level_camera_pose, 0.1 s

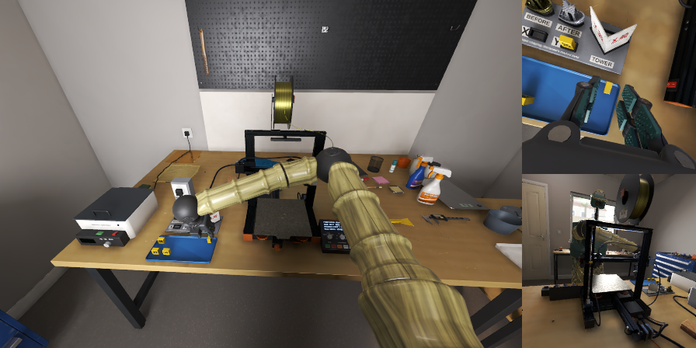R -231 608 542, 1 91 41, 100 0 -3, 39. Base. Camera 698, 0 52 86, 100 0 0
R442652386501591541600500497039 B500500500

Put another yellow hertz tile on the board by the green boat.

R442653386502591541600500497039
